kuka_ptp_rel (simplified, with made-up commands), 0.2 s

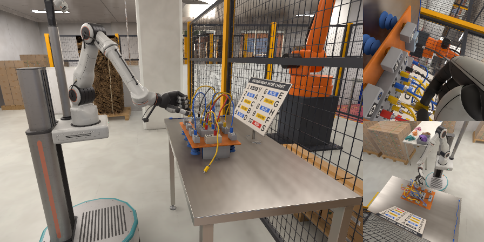R joints 48 20 122 -53 -68 -21, 625 -326 1083, 81 -47 -35, 51 86 3, 0, tips 24 51 154, 26 78 157, 9 64 89, -14 61 80, -31 60 73. Torso joints 588. Base. Camera 205 -1385 1368, 31 91 -28, 95 -32 -1

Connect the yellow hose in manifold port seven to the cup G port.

PTP_REL {A1 -0.05, A2 2.96, A3 0.24, A4 5.90, A5 -4.28, A6 -5.30}
